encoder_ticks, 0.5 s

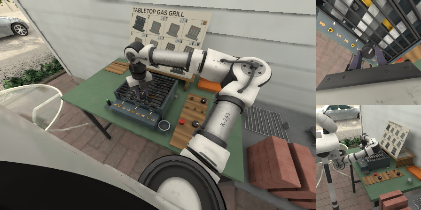R joints 21 110 -83 113 -69 88 41, 579 274 1023, 0 0 -100, 79 -61 0, 37. Torso joints 637. Base. Head 24 50. Camera 240 31 1425, 59 26 -77, 41 -91 0
2285,3297,1104,3338,1261,3054,2513,37,637,0,0,2048,2320,2617

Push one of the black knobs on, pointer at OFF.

2050,3276,1046,3230,1226,3043,2748,1,637,0,0,2048,2319,2617
